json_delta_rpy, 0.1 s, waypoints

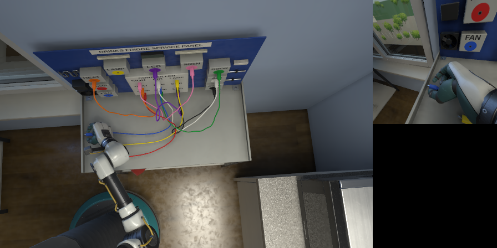R 468 -263 38, 23 64 -73, 94 -34 0, 11, tips 16 28 124, 15 65 125, 6 44 74, -10 40 66, -21 39 60. Base. Camera 142 -557 1270, 16 -7 -98, -41 -91 0

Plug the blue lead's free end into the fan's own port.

{"arm": {"position": {"x": 7.4, "y": -1.5, "z": -23.2}, "rotation": {"roll": -0.1, "pitch": 0.0, "yaw": -0.2}, "thumb": {"thumb_x": 0.5, "thumb_y": 0.6, "thumb_z": 0.2}, "index": {"index_x": -0.1, "index_y": -0.4, "index_z": -0.1}, "middle": {"middle_x": -0.1, "middle_y": 0.2, "middle_z": 0.1}, "ring": {"ring_x": -0.1, "ring_y": 0.9, "ring_z": -0.6}, "little": {"little_x": 0.5, "little_y": -0.5, "little_z": -0.5}}, "base": {"forward": 0.0, "left": 0.1, "turn_left": 0.0}}
